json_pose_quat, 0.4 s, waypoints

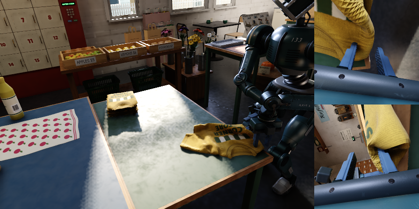R 518 171 59, 100 -1 -7, -7 1 -100, 46. L 528 269 21, 1 0 -100, -93 37 -1, 39. Base. Camera 1198 727 618, -35 -81 -47, -90 43 -7
{"right": {"position": [0.518, 0.171, 0.059], "rotation": [0.482, -0.510, 0.524, -0.483], "gripper": 0.046}, "left": {"position": [0.528, 0.269, 0.021], "rotation": [0.005, -0.562, 0.827, -0.001], "gripper": 0.039}, "base": [0.000, 0.000, 0.000]}

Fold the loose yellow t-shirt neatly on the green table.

{"right": {"position": [0.518, 0.171, 0.058], "rotation": [0.482, -0.510, 0.524, -0.482]}, "left": {"position": [0.530, 0.268, 0.019], "rotation": [0.004, -0.559, 0.829, 0.000], "gripper": 0.032}, "base": [0.001, 0.000, 0.000]}
